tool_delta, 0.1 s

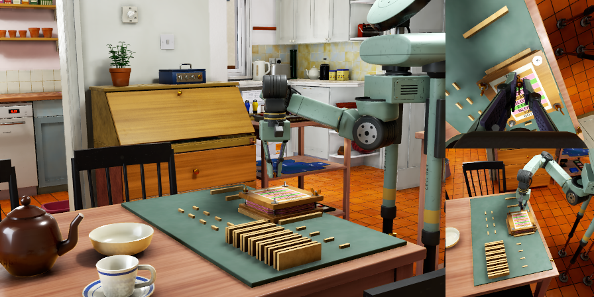R 146 328 1550, 0 100 0, 100 0 6, 12. Base. Camera 1199, 0 16 99, 100 2 0

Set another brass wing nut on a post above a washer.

R506507499500500448489 B500500500
